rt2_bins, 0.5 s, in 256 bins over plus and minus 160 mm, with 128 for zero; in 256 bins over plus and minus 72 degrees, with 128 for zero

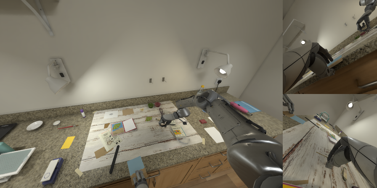R 648 -324 932, 7 32 -94, 21 92 33, 0, tips 19 46 122, 20 58 123, 7 48 70, -11 45 61. L 347 -58 907, 73 11 -67, -67 -10 -74, 27, tips 15 -29 134, 25 -72 135, 7 -73 135, -11 -43 71. Camera 142 -22 1625, 83 -19 -53, -22 -98 0

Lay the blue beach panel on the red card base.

0 128 128 128 128 128 128 255 128 128 128 128 128 128 128 128 128 128 128 128 128 129 128 128 128 128 212 129 124 128 128 131 128 128 132 128 128 128 128
